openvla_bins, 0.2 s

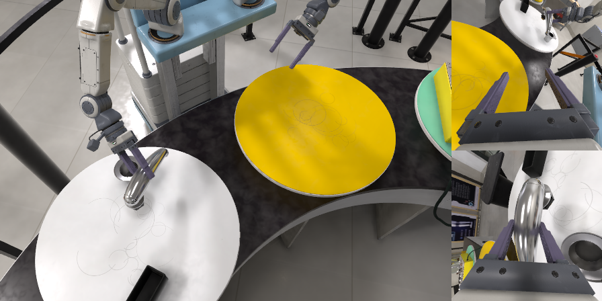R -238 76 942, 50 84 22, -69 23 69, 51. L 196 -319 1099, -59 79 14, -79 -53 -30, 80. Camera 1085, 1 -52 -86

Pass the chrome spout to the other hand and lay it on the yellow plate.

159 107 139 128 114 107 130 124 139 123 144 115 124 255
